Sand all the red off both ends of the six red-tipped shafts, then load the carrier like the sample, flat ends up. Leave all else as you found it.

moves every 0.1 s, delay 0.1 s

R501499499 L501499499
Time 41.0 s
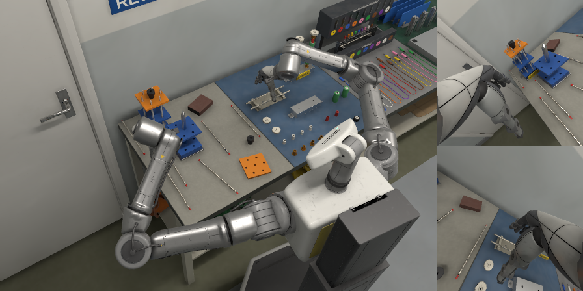C551 R546793560500600500457500590103t509490633i525612635m507613635r489613631e641764548 L436779471500600500543500410104t509510633i525388635m506387635r489387631e437777375

Li499500500m500502500
Li497500500m499521498r499511501
Li494500500m498547484r499545493
R502499500 Li493500500m500559458r500564468
Lm501543453r501555443
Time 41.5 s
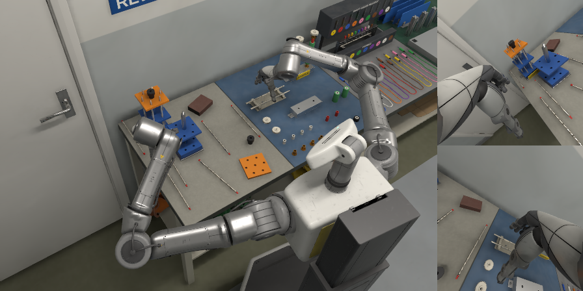C551 R546793560500600500457500590103t509490633i525612635m507613635r489613631e641764548 L436779471500600500543500410089t509510633i521388635m505422627r488416630e437777375

Li497500500m502519466r502526449
hold
Lm500501493
Lm500500495r500500497
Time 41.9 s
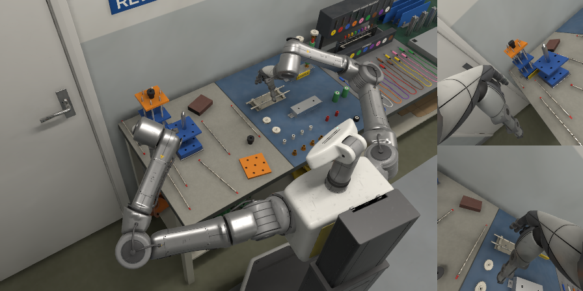C551 R546793560500600500457500590103t509490633i525612635m507613635r489613631e641764548 L436779471500600500543500410073t509510633i516388634m507453585r489456573e437777375

R503497496 Lm500500496
R506493490
R509486482
R512481475
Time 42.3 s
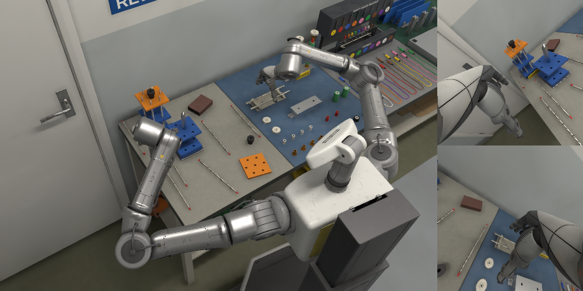C551 R547790557500600500457500590103t509490633i525612635m507613635r489613631e642763548 L436779471500600500543500410073t509510633i516388634m507453580r489457571e437777375

R514479473
R513481475
R509487482e503487498
R505493491
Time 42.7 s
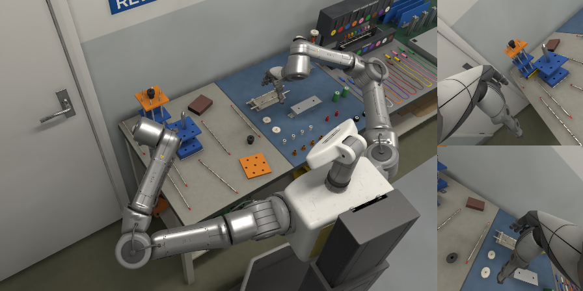C551 R552784548500600500457500590103t509490633i525612635m507613635r489613631e643759548 L436779471500600500543500410073t509510633i516388634m507453580r489457571e437777375

hold
hold
hold
hold
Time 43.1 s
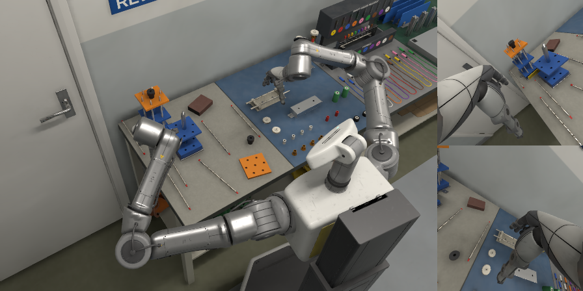C551 R552783547500600500457500590103t509490633i525612635m507613635r489613631e644756547 L436779471500600500543500410073t509510633i516388634m507453580r489457571e437777375

hold
R502499499
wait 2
R502499499
B500503503
B500513512
B499528526
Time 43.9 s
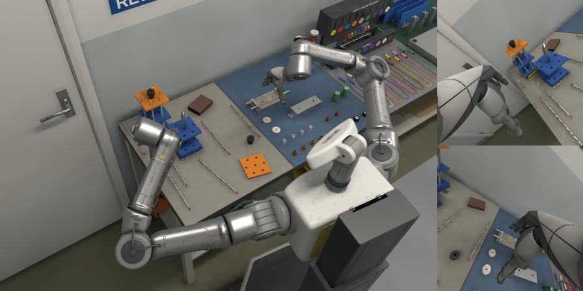C551 R552783546500600500456500590103t509490633i525612635m507613635r489613631e643756547 L436779470500600500544500410073t509510633i516388634m507453580r489457571e437777374

B498542540
L495502495 B497553550
B497558555
B497559556
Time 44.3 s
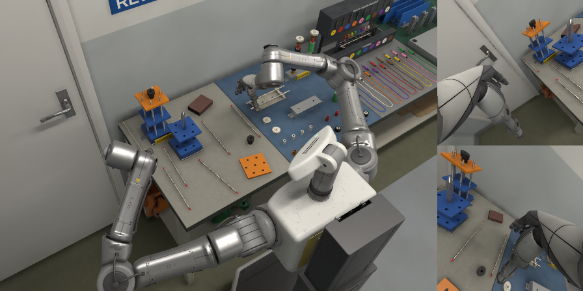C551 R519783532500600500446500584103t509490633i525612635m507613635r489613631e616756544 L413779443500600500554500416073t509510633i516388634m507453580r489457571e428777351

B497554552
B498545543
B499531530
B499515515
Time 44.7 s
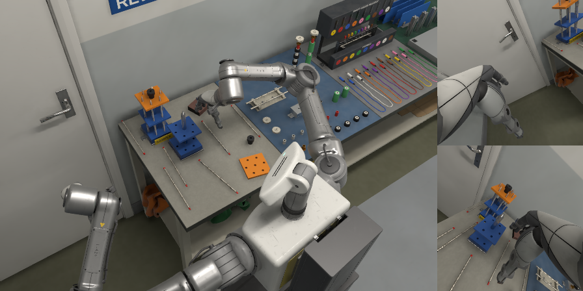C551 R485782510501600500435500576103t509490633i525612635m507613635r489613631e577756535 L392779407501600500565500424073t509510633i516388634m507453580r489457571e418777317

hold
hold
hold
hold
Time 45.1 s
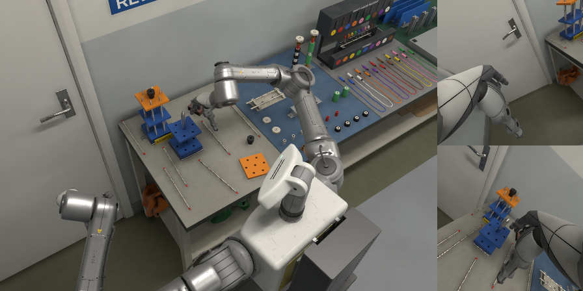C551 R483783509500600500434500575103t509490633i525612635m507613635r489613631e571756533 L392778404500600500566500425074t509510633i516388634m507453580r489457571e417776311

hold
hold
hold
hold
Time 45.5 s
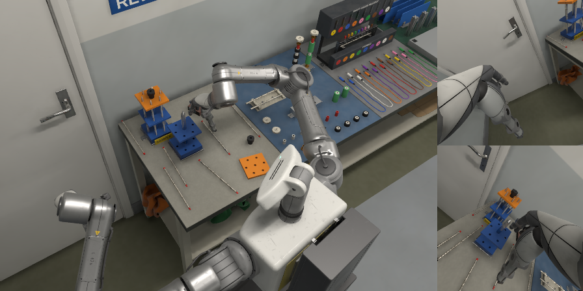C551 R482783508500600500434500575103t509490633i525612635m507613635r489613631e570756533 L391779403500600500566500425074t509510633i516388634m507453580r489457571e418777311

hold
hold
hold
hold
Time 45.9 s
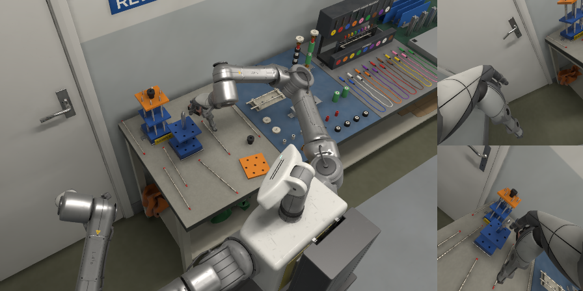C551 R482783508500600500434500575103t509490633i525612635m507613635r489613631e570756533 L391779404500600500566500425074t509510633i516388634m507453580r489457571e418777311

hold
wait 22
L509504507500505499500t501496501i500506501
L517509515500511499500t501493501i500509501
L524514521500515498500t502490501i500512501
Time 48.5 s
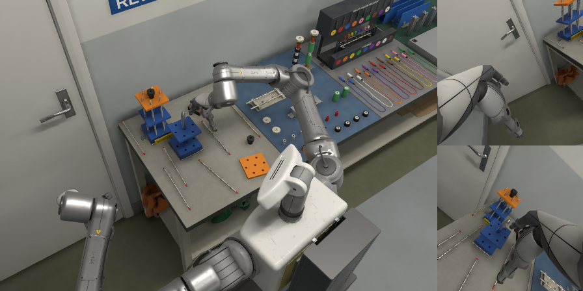C551 R482783508500600500434500575103t509490633i525612635m507613635r489613631e570756533 L393780405501600500563499422070t509508634i516391635m507453580r489457571e417777311

L527515525500518497500t502489500i500511500
L529516526500519497500t502490500i500511498
L529516527500519497500t502491497i500510494
L529517527500519497500t502491494i500510491
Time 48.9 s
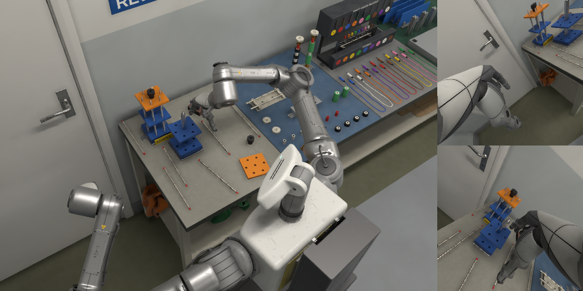C551 R482783508500600500434500575103t509490633i525612635m507613635r489613631e570756533 L403787416504600498541497409049t511495634i516407634m507453580r489457571e415780316

L529516527500519497500t502490491i500510490e489519529
L530517527500519497500t502490491i500510494
L529517527500519497500t502490493i501510497
L529516527499519497500t502491497i501510500
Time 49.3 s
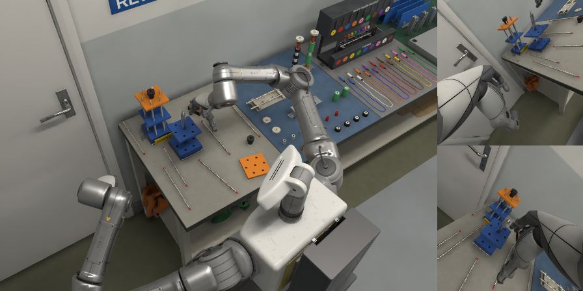C551 R482783508500600500434500575103t509490633i525612635m507613635r489613631e570756533 L416795428508600495512495401027t514481623i517421624m507453580r489457571e410788330

L529516526499519497500t501493499i501510500
L529516527499519498500i501505500
L529517527499519498500t501496500i501506500
L529517527499519498500t501496500i501505500
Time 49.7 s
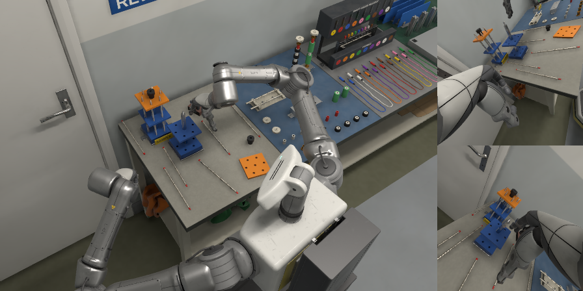C551 R482783508500600500434500575103t509490633i525612635m507613635r489613631e570756533 L426802438509599491488492401017t516475622i518429624m507453580r489457571e407793340

L529516527499519498500t501493500i500504500
R501499499 L530516527499519498500t501495500
L530517527498519498500t501495500
L529517527498519499500t500498499i500502499
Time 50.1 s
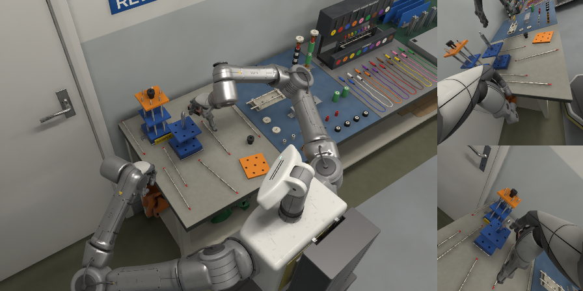C551 R482783508500600500434500575103t509490633i525612635m507613635r489613631e570756533 L437809449509599486461491408009t517468622i518433624m507453580r489457571e406799357

L529516527498519499500t500495498i501506497m500500498r500500498
L530516527498519499500t500499500i500501500m500499500r501500500e510514545
L530517526498519499500t500496500i500503499m500500499r500500499
L529517526498519499500t500494499i501505498m500500497r500500497
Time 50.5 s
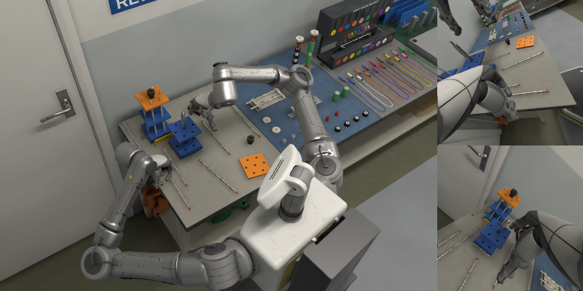C551 R482783508500600500434500575103t509490633i525612635m507613635r489613631e570756533 L449816460506598481438489423004t517465622i519436623m507453579r489457571e408804375

L529517526498519500500t500500501i500498500m500500501r500500501
L529518527498519500500
L528520525498518500500
L520525518499513500500
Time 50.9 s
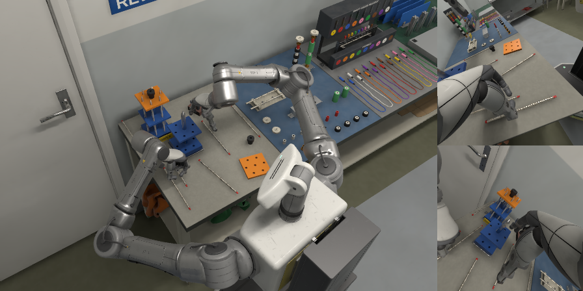C551 R482783508500600500434500575103t509490633i525612635m507613635r489613631e570756533 L460824471501597476419486443004t517464622i519435623m507453580r490457571e414806393

L511529509500507500500
L504521502
hold
hold
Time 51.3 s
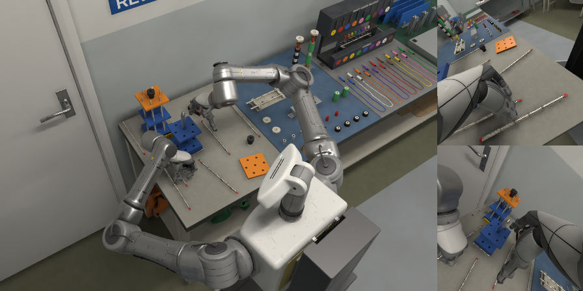C551 R482783508500600500434500575103t509490633i525612635m507613635r489613631e570756533 L464833475499597475414486451005t517464623i519434623m507453580r490457572e419811400

hold
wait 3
L500498498
hold
hold
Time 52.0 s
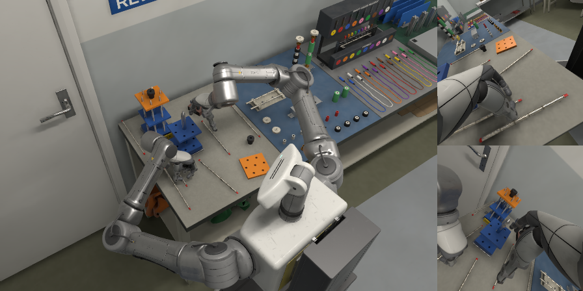C551 R482783508500600500434500575103t509490633i525612635m507613635r489613631e570756533 L464833475498597475414486451005t517464623i519434623m507453580r490457572e419811399

hold
L500509498
L499518497
L499520497
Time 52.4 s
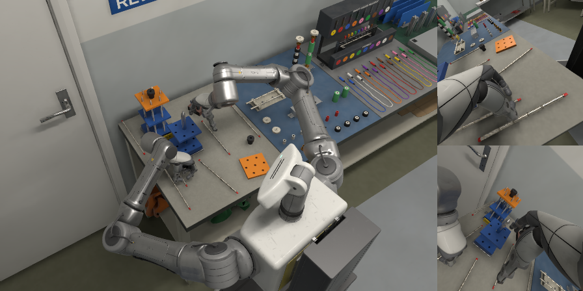C551 R482783508500600500434500575103t509490633i525612635m507613635r489613631e570756533 L464837475498597475414486451005t517464623i519434623m507453580r490457572e419813398

L499516498
L500508499
hold
Li499499502
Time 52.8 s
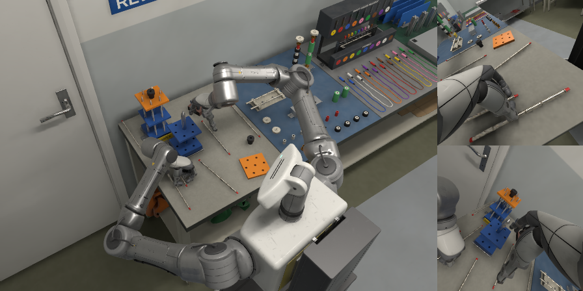C551 R482783508500600500434500575103t509490633i525612635m507613635r489613631e570756533 L463841474499597475414486451004t517464623i519435622m507453580r490457572e420815397

L500501499
Lt500497500
Lt501494500i500502502
Li500503501
Lt501494500i500503501
Lt501494500i500504501
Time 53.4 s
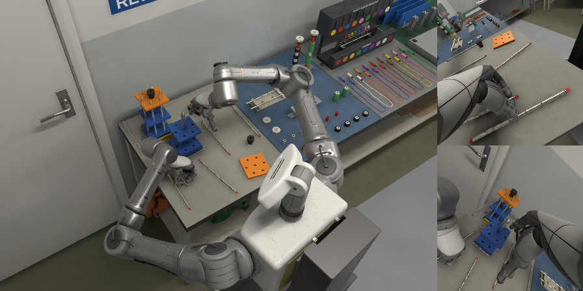C551 R482783508500600500434500575103t509490633i525612635m507613635r489613631e570756533 L464840474499597476414486451000t518460623i519437623m507453580r490457572e420815397

Lt500498499i499499500
Lt500495497i500503498m500500499r500500498
Li501503498m500500497r500500497
Li501504499r500500497
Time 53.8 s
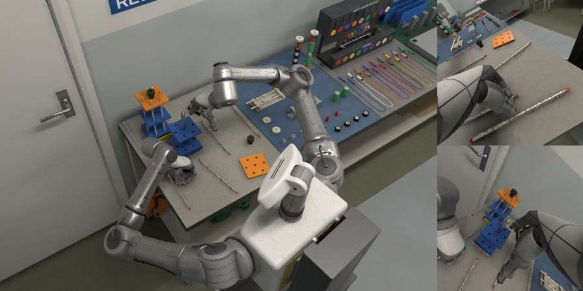C551 R482783508500600500434500575103t509490633i525612635m507613635r489613631e570756533 L463841474499597476414486451000t518457622i519438623m507453580r490457571e420815397

Lt500496499m500500496r500500497
Lt500496499r500499498
Lt500496499r500499498
hold
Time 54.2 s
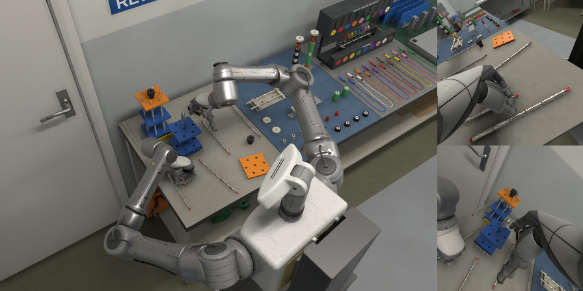C551 R482783508500600500434500575103t509490633i525612635m507613635r489613631e570756533 L463841474499597476414486451000t518457622i520439622m507453576r490456567e420815397

hold
L503498496
L507495493500499500500
L515495486500497500500
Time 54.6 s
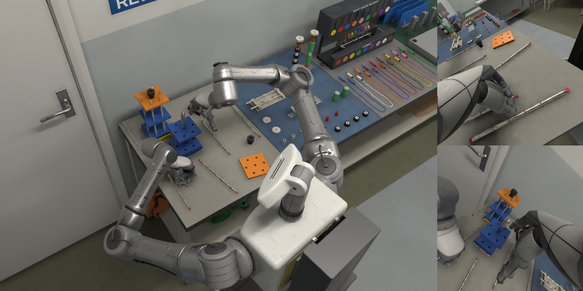C551 R482783508500600500434500575103t509490633i525612635m507613635r489613631e570756533 L464840474498597475414486450000t518457622i520439623m507453575r490456566e419815397

L522496480500495500500t500495498i500504498m500500499
L526498476500494500500t500494498i500505498m500500498r500500498
L525499477500495500500i501506498m500500497
L520502483500496499500t500493497i501507497r500499497
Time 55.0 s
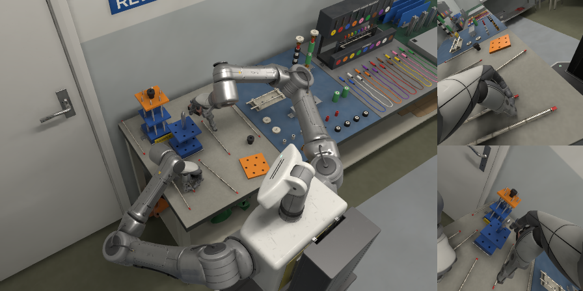C551 R482783508500600500434500575103t509490633i525612635m507613635r489613631e570756533 L474839465500597476418486444000t518457622i519439623m507453573r490455565e419818391

L513503489t501492497i502508497m500499498
L507503494t501490496i502509496m500499498
Lt500491497i501508497m500499497r499499498e503504500
L501500499t501490496i501508496
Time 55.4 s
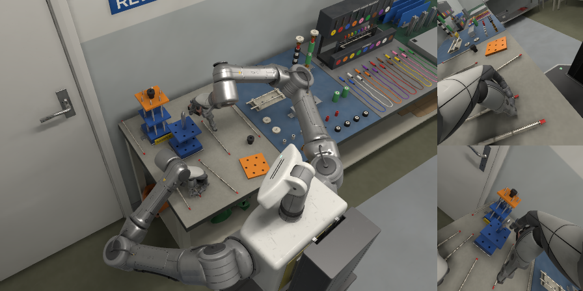C551 R482783508500600500434500575103t509490633i525612635m507613635r489613631e570756533 L477840462501597476419487442000t518457622i520440623m507452571r489455563e419820390

Lt501489495i501509495m500500498r500499498
Lt501488495i502510494
Ri499500500m500493500r500498500 Lt501488495m500500499r500500499
Ri496500500m499472494r499479500 Lt501488495
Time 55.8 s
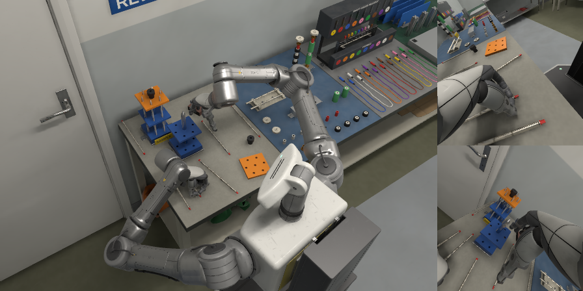C551 R482783508500600500434500575103t509490633i525612635m507613635r489613631e570756533 L477840462501597476419487443000t518457623i519440623m507452569r489453561e420821390

Ri493500500m499446474r499445485 Lt501488495
Ri493500499m500444451r500436458 Lt501488495
Rm501465457r501454444 Lt501488495
Rm501488475r502483456 Lt501488495
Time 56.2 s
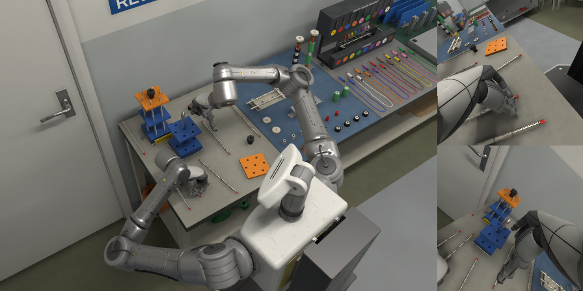C551 R482783508500600500434500575075t509490633i518610635m505552600r488550605e570756533 L477840462501597476419487443000t518457622i520440623m507452568r489454561e420821390

Rm501497492 Lt501488495
Rm500499494r501500493 Lt501488495
Lt501488495
R501500498499500500500 Lt501488495
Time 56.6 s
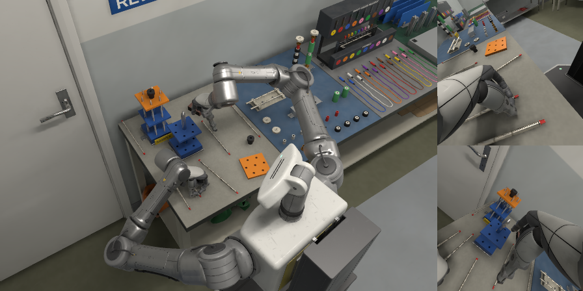C551 R482783508500600500434500575071t509490633i517608636m507547582r490543572e570756533 L477840462501597476419487443000t518457622i520440623m507452568r489454561e420821390

R501502496497499500500 Lt501488495
R500504492495498501500e505504502 Lt501490496i502509495
R500507488491497502500e507505502 Lt500491497i501508496
R500508484488497503500e509505502 Lt501490496i501509495
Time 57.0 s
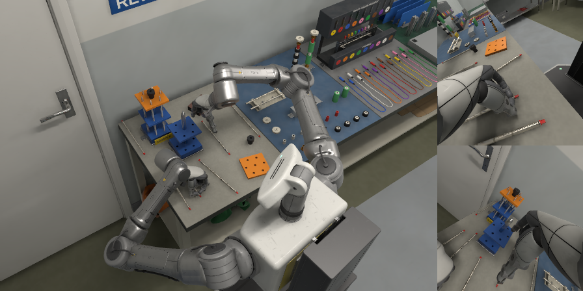C551 R482784506499600495433504574071t509490633i517608636m506547581r490543571e570757533 L477840462501597476419487443000t518457622i520440623m507452568r489454561e420821390

R501508480484497504500e512508503 Lt501489496i501510495
R501507475480496504500e513508503 Lt501490496i502509495
R501505472475497505500e515510503 Lt501489496i502510495
R501502469471498506500e518511503 Lt500492497i501507496
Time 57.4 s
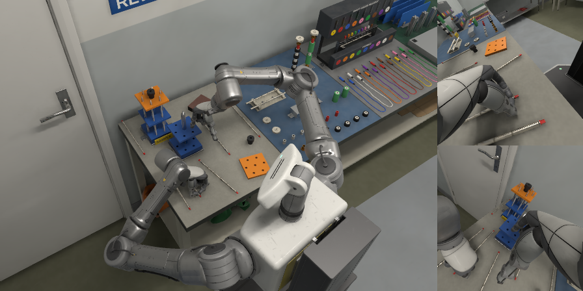C551 R482788494495594466428520567071t509490633i517608636m506547581r490543571e576759534 L477840462501597476419487443000t518457623i520440623m507452568r489454561e420821390

R500495468468500508500e520513503 Lt500495498i500505498
R500488469464503509500e521514502 Lt500494498i501506497
R498479473460507509500e524514502 Lt500495498i501505497
R496470481456510509500e526513501 Lt500493498i501506497
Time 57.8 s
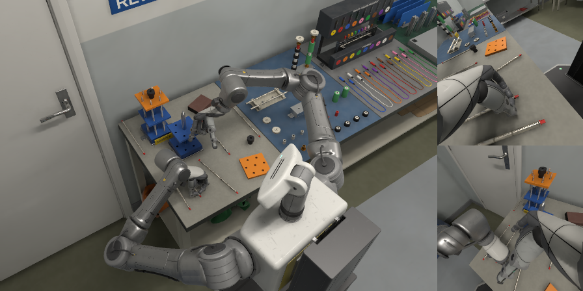C551 R481784482486572432427539556071t509490633i517608636m506547581r490543571e583762535 L477840462501597476419487443000t518457623i519440623m507452568r489454561e420821390

R492461493453514510500e527514500 Lt500492497i501507496
R489455510450519510500e529515499 Lt500494498i501506497
R487453531448525509500e531516498 Lt500492497i501507496
R486456555446530507500e533513497 Lt501491497i502508496
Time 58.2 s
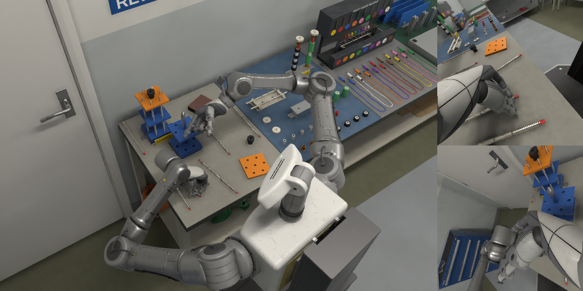C551 R477765480462514408431562538071t509490633i517608636m506547581r490543571e594767535 L477840462501597476419487443000t518457623i519440623m507452568r489454561e420821390

R488464580445535506500e533514496 Lt500492497i501507496
R494479604445541504500e534512494 Lt501491497i502508496
R505501623446545502500e534511493 Lt501490496i502509495
R520524634446548500500e533508491 Lt500491497
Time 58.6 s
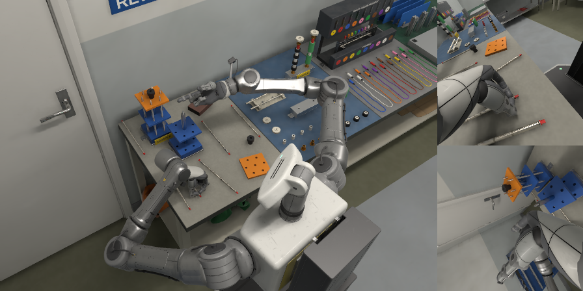C551 R471751517425454452441579516071t509490633i517608636m506547581r490543571e607770534 L478840462501597476419487443000t518457623i520440623m507452568r489454561e420821390

R536540631449549497500e531502491 Lt500490496e502500501
R548543612455546495500e528493490 Lt500494498i500506497
R550530581462538495500e521485491 Lt500495498i500505497
R543507550468528497500e518472491 Lt500494498i500506497
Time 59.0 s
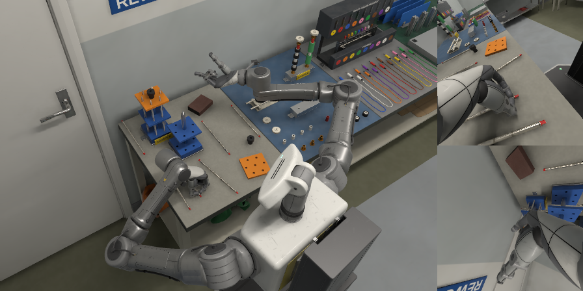C551 R485766570419454537449586495071t509490633i517608636m506547581r490543571e620771530 L478840463501597476419487443000t518457622i520440623m507452568r489454561e420821390

R537494525472521497500e514468491 Lt500493498i501507497
R532494514472518497500e510473492 Lt500495498i501505498
R528504515468519498500 Lt500494498i501506497
R523518520463522499500 Lt500493497i501507496
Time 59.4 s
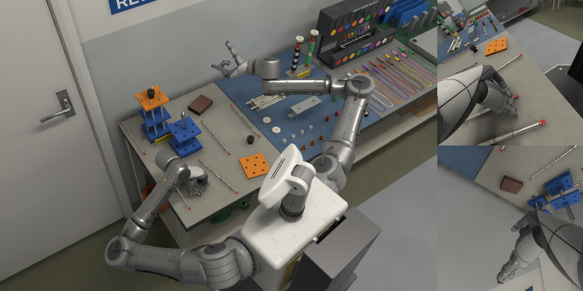C551 R500767583434480572448582475071t509490633i517608636m506547581r490543571e628760526 L478840462501597476419487443000t518457623i519440623m507452568r489454561e420821390

R518533523457525500500 Lt500491497i501509496
R512543518452527500500e474503512 Lt501490496i502510495
R507547507450528499500e467509515 Lt501489496i502511495
R502546492451526497500e464510515 Lt501488495i502511494
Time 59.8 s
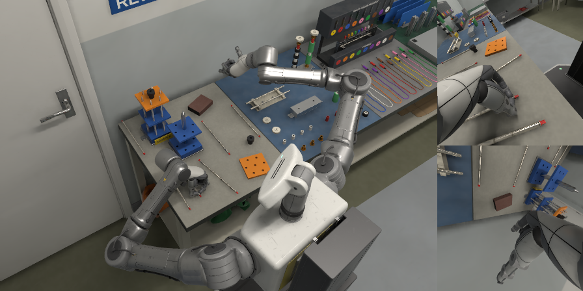C551 R508783593463532587435559451071t509490633i517608636m506547581r490543571e623756527 L478840462501597475419487443000t518457623i519440623m507452568r489454561e420821390

R497539478453522496500e464507513 Lt501488495
R495532468455519495500e466507511 Lt501488495
R493522462458515494500 Lt500488495
R492514459462512493500 Lt500488495
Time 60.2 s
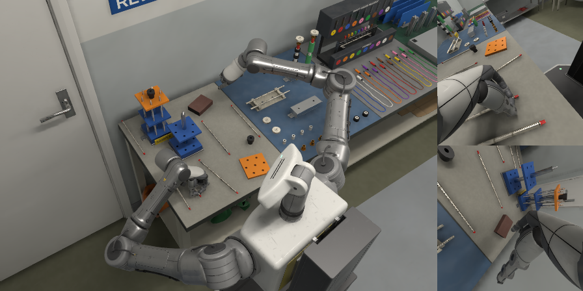C551 R509801582490582556422528444071t509490633i517608636m506547581r490543571e611760532 L478840462501597475419487443000t518457623i519440623m507452568r489454561e420821390

R491508459466509493500 Lt500488496
R491502460470506494500 Lt500488496
R492497463473504494500 Lt500489496
R494494468477503494500 Lt500489495
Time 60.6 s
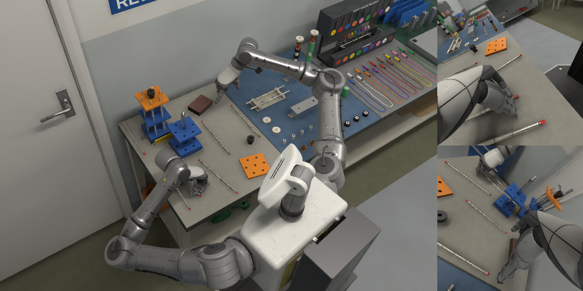C551 R506805564503599513417510445071t509490633i517608636m506547581r490543571e601761534 L478840462501597475419487443000t518456623i519440623m507452568r489454561e420821390

R494493473481502495500 Lt500489495
R496493478485501496500 Lt500489495
R497494484489500497500 Lt500489496
R499496490493500498500 Lt500489496
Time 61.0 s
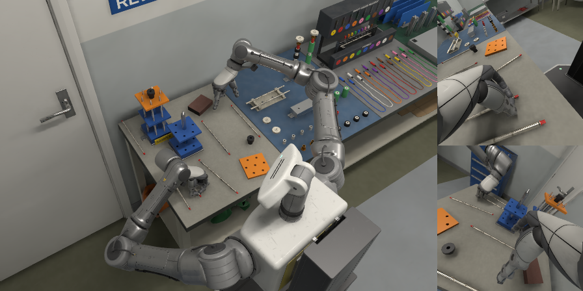C551 R505803553511599487416502445071t509490633i517608636m506547581r490543571e595762535 L478840462501597475419487443000t518457623i519440623m507452568r489454561e420821390

R499498494496500500500 Lt500489496
Lt500489496
Lt500489496
Lt500489496
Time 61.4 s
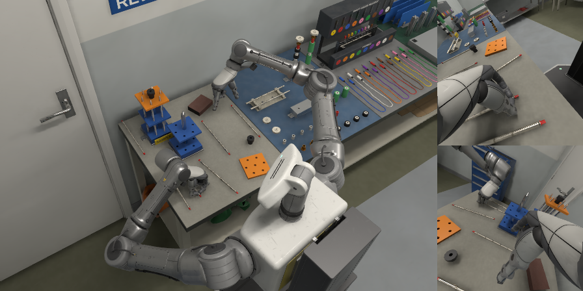C551 R504802551511598482416500445071t509490633i517608636m506547581r490543571e594763535 L478840462501597475419487443000t518457623i519440623m507452568r489454561e420821390

Lt500489495
Lt500489495
Lt500489496
R499498498 Lt500489496
R498498497 Lt500489496
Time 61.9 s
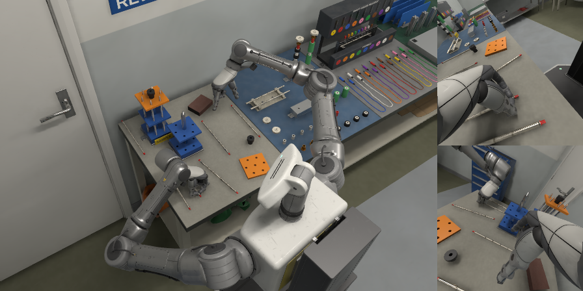C551 R504802551511598482416500445071t509490633i517608636m506547581r490543571e594763535 L478840462501597475419487443000t518457623i519440623m507452568r489454561e420821390

Lt500489495
Lt500489495
Lt500489496
R499500499t501504501i500501500 Lt500492497i502509496
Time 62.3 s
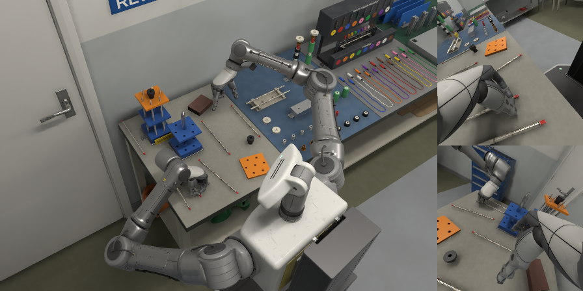C551 R504802551511598482416500445071t509490633i517608636m506547581r490543571e593762535 L478840462501597475419487443000t518457623i519440623m507452568r489454561e420821390

R490507501500502500500t501507501i499498500 Lt500497499i501503499
R480515503500505499500t502510501i500494500 Lt500501500i500499500
R470523505500507499500t502510500i500491500
R464527506501508500500t502510500i500490500 Lt500501500i499498500
